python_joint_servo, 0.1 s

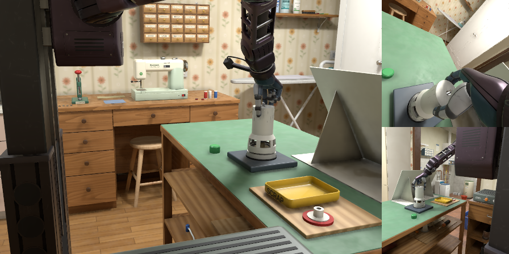R joints 107 35 -135 109 57 -22 51, 494 -69 149, -1 -1 -100, 70 72 -1, 51, tips 11 9 104, 20 72 105, 5 73 105, -9 35 48, -18 35 43. Torso joints 767. Base. Camera 93 -977 334, 21 95 -23, 98 -21 0
arm.servo_j([1.868, 0.617, -2.358, 1.907, 1.004, -0.388, 0.890])
arm.gripper.move(0.051)
arm.move_thumb(0.011, 0.009, 0.104)
arm.move_index(0.020, 0.072, 0.105)
arm.move_middle(0.005, 0.073, 0.105)
arm.move_ring(-0.009, 0.035, 0.048)
arm.move_little(-0.018, 0.035, 0.043)
torso.move(0.767)
base.move(0.000, 0.000, 0.000)

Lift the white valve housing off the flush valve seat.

arm.servo_j([1.973, 0.525, -2.539, 1.834, 1.590, -0.138, 0.246])
arm.gripper.move(0.036)
arm.move_thumb(0.014, 0.033, 0.100)
arm.move_index(0.019, 0.060, 0.104)
arm.move_middle(0.005, 0.060, 0.103)
arm.move_ring(-0.009, 0.035, 0.047)
torso.move(0.765)
